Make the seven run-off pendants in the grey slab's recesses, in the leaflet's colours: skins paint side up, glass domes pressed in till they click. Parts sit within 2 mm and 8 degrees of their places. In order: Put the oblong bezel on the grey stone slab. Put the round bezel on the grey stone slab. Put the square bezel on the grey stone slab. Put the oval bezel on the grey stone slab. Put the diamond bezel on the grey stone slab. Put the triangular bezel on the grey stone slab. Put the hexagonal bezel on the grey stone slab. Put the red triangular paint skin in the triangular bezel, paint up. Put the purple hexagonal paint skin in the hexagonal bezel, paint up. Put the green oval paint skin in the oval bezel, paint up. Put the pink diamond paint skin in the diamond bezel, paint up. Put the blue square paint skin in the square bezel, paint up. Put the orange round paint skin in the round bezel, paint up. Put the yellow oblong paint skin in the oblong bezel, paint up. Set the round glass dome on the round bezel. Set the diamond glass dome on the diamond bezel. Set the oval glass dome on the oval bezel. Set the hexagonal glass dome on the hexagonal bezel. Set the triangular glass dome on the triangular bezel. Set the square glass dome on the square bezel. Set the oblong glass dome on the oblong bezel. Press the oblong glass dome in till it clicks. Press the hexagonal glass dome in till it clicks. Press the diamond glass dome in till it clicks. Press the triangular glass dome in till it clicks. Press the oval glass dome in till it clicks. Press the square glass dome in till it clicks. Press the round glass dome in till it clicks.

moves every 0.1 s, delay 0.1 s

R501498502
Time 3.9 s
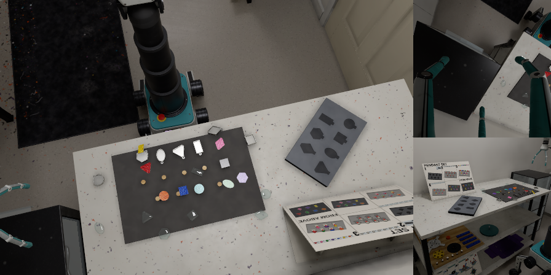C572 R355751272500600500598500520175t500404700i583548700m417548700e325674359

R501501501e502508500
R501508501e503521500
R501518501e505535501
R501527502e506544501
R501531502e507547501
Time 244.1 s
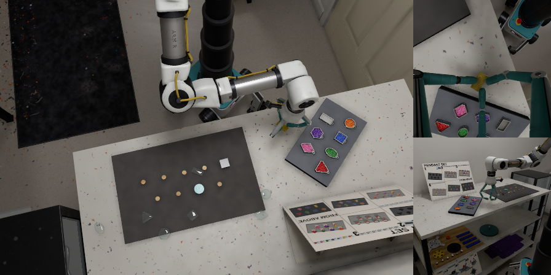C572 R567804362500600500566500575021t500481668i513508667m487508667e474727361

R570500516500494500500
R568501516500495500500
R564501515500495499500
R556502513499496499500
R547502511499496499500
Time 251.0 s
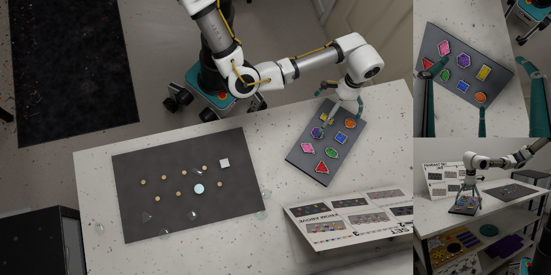C572 R607794370497599484557515581175t500403700i583548699m417548700e519727371

Re503520494
Re504520495
Re504519495
Re504516496
Re503514496
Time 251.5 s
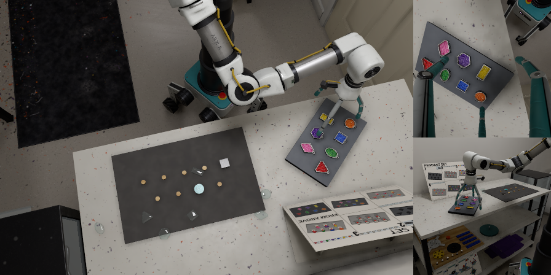C572 R607794370497599484557514581175t500403700i583548699m417548700e520735369

R500500502
Re502507498
hold
hold
R500499501
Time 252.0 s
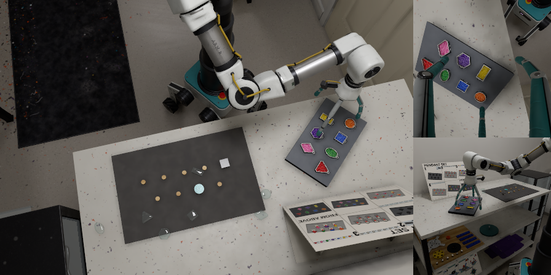C572 R607794370497599484557515581175t500403700i583548699m417548700e521739368

hold
hold
R497498494t500505500i496497500m504497500
R493497486501499500500t500511500i491494500m509495500
R489496476501498500500t500511500i490494500m510494500
R485496469502497500500t500511500i490495500m509495500
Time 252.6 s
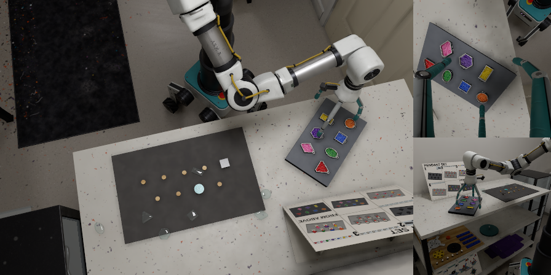C572 R606794367497599485557514581163t500412700i576543700m424544700e520739367

R481496463502496500500t500511500i490495500m509495500
R478496458503496500500t500511500i490494500m509495500
R475496455503496500500t500511500i490494500m509495500
R472496453503495500500t500511500i490494500m509494500
R470497453502495500500t500511500i490494500m509494500
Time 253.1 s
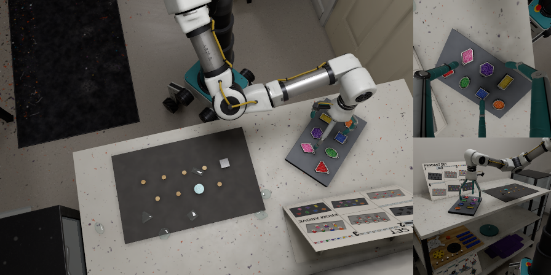C572 R598792351497599488552511584127t500431700i560534700m439536700e511736359

R468498453502495500500t500511500i490494500m510494500
R466499454502495500500t500511500i490494500m510495500
R465499455503495500500t500511500i490494500m510495500
R463499457503495500500t500511500i490494500m510494500
R463500458502495500500t500512500i490494500m510494500
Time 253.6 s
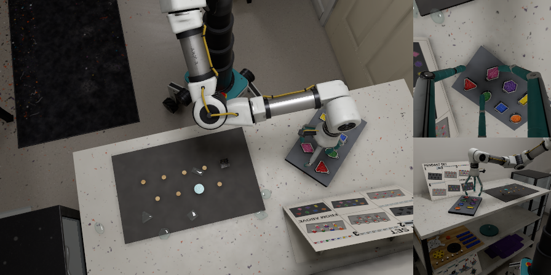C572 R585792332498600492546508588090t500449700i543525700m454526700e497733350

R461501459502495500500t500512500i490494500m510494500
R460501460502495500500t500512500i489494500m510494500
R458501461503495500500t500513500i489494500m511494500
R457502463503495500500t500506500i495497500m510494500
R457503465503495500500t500505500i496497500m505497500
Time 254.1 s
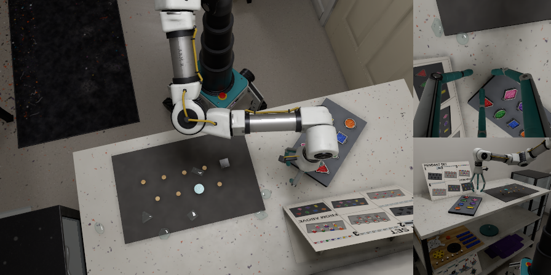C572 R569793315499600496540504592051t500470700i527515700m471517700e483728344

R458503468502496499500t500503499m502499499
R461504472502496499500t500508498i492495498m506497498
R464505476502496499500t500500499i499500500m502499500
R470507481t500498501
R476508485501498500500
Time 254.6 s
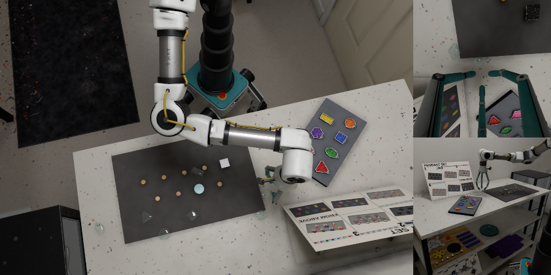C572 R553796302500600499534501594039t500474699i522512699m477513699e470724341

R483509491
R489509495500499500500
R495506498
R498503500
hold
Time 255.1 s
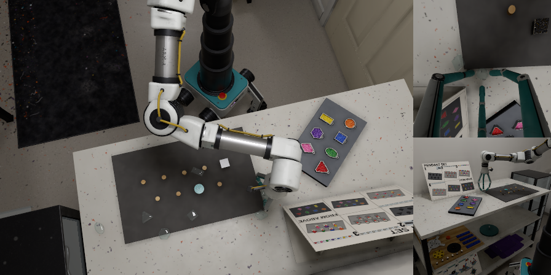C572 R547799298500600500532500595042t500472700i524514700m476514700e466723341

hold
hold
R500498501
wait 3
R502499503499500505500t500498500i502501500m498501500
R504500504497500510500t500497500i503502500m497502500
R507501505496500513500
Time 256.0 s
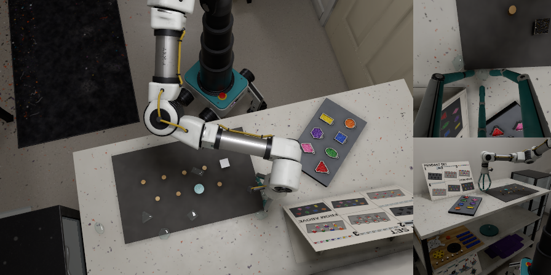C572 R547800298499600500532500595043t500472700i524514700m476514700e466723341

R507503504495500514500
R504505503496501510500
R501508502
R498510501
R498510501
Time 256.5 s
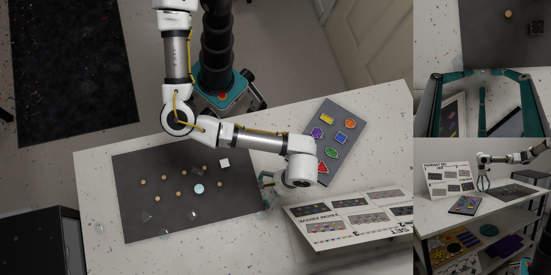C572 R548802299484599495532510594049t500469700i527515700m473516700e477725342

R498509501
R499507501
hold
hold
hold
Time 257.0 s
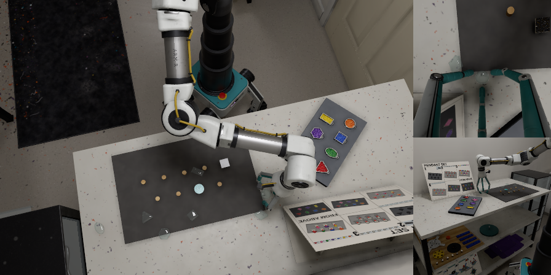C572 R548805299483598495532510594049t500469700i527515700m474515699e477726342

Rt500504500i497498500m502498500
Rt500509500i492495500m507496500
Rt500511500i490494500m510494500
Rt500506500i495497500m504498500
Rt500501499i500500499m504498500
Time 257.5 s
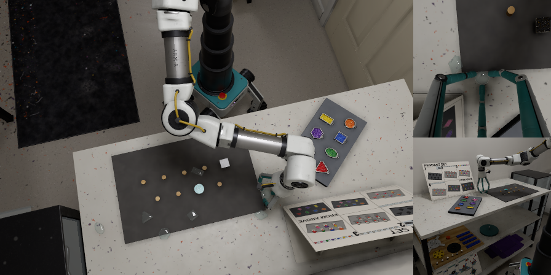C572 R548806299483598495532510594032t500478700i520512700m481511700e477726342

Rt500505498i494496498m505497498
Rt500510497i488493496m510494497
hold
hold
Rt500508498i489492497
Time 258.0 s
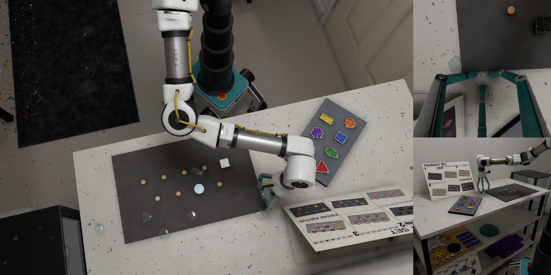C572 R548806299483598495532511594031t500480699i519512699m481511699e477726342

hold
hold
R499497502t500504499i495496498m505497498
R499496502t500501500i500501500m500500501
Rt500499500i501501500m499501500
R500497501t500498500i501501500m499501500
